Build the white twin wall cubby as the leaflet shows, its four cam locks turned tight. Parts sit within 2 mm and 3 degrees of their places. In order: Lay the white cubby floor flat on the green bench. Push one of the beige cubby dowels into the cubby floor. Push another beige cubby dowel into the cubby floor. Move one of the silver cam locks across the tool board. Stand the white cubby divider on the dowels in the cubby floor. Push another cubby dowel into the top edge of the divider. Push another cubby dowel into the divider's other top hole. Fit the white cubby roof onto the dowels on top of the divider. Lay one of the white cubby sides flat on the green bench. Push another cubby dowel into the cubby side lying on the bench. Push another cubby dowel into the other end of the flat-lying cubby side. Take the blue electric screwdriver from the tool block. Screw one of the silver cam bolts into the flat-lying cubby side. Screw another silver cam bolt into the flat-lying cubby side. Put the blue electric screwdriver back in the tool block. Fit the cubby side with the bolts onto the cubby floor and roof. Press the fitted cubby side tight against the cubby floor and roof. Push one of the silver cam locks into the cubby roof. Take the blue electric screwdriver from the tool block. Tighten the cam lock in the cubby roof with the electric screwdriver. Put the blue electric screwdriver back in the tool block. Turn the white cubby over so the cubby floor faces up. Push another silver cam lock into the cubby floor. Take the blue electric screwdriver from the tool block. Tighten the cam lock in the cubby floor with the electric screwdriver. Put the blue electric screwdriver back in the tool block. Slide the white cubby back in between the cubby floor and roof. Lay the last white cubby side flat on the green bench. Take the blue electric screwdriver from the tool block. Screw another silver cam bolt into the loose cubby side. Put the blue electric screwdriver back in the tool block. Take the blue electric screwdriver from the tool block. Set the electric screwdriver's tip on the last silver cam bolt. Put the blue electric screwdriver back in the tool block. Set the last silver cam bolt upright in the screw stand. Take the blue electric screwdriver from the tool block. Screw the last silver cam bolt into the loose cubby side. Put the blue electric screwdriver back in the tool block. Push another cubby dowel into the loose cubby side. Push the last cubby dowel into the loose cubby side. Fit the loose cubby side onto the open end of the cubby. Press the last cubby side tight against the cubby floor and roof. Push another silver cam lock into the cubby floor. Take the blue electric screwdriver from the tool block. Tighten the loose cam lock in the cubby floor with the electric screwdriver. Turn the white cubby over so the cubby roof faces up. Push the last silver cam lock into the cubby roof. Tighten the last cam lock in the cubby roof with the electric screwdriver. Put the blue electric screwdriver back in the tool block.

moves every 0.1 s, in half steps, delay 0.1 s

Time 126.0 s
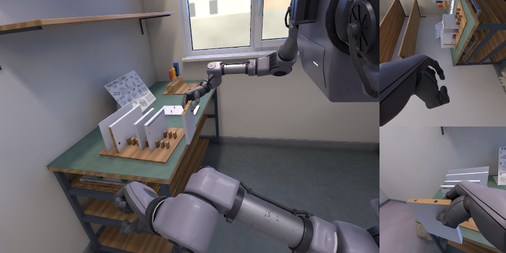C528 R486601491480564426402490518010t516534624i522559625m505557625r488556621l471553609e591557489 L447597335418557500514521403006t516469608i522438610m505457574r489460566l473462559e566587297

B526453500
B528450501
B530445501
R499498502 B532441501
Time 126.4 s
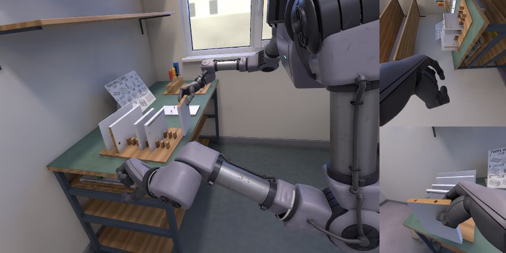C528 R479601514480564426402490518010t516534624i522559625m505557625r488556621l471553609e585557513 L441597359418557500515521403006t516469608i522438610m505457574r489460566l473462559e560587321

B534438501
B534438501
B535436501
B534438501
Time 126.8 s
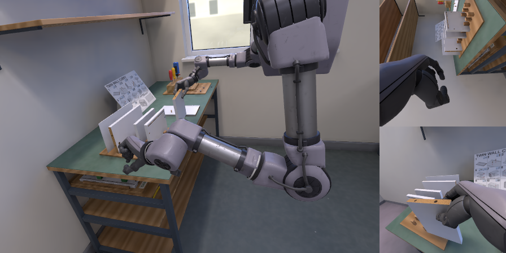C528 R471601545480564426402490518010t516534624i522559625m505557625r488556621l471553609e577557543 L434597389418557500515521403006t516469608i522438610m505457574r489460566l473462559e553587351

B534438501
B533439501
Rt503536482m500488494r500498500l500498499 B532442501
B530445501
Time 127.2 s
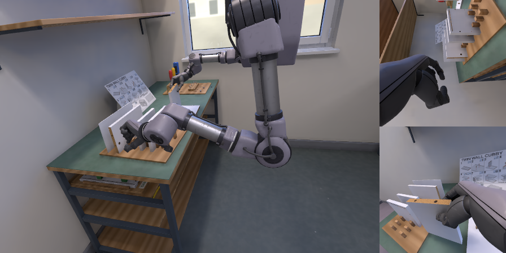C528 R463600574480564426402490517010t515534624i522559625m505557625r488556621l471553609e569557572 L426597418418557500515521404006t516469608i522438610m505457574r489460566l473462559e545587380

B528448501
B526452501
Rr500496499 B524457501
B521462501
